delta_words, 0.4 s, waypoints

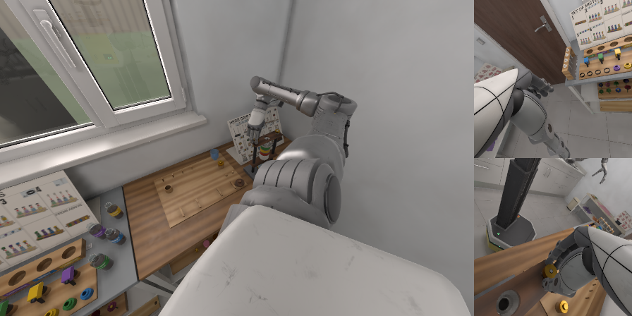R 98 496 649, -1 100 0, -45 0 -89, 23, tips 15 30 135, 26 69 136, 7 70 136, -11 43 72. L -572 402 -388, 0 100 0, 91 0 -41, 104, tips 9 10 133, 25 -112 135, 6 -113 135, -11 -113 131. Base. Head -66 44. Camera 775, 0 70 72, 100 0 0

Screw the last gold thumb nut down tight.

R right 1 ccw 4 tipright 1 close 16t500503499i499495499m500496500r500500499 L right 0 tipaway 0 B500500500
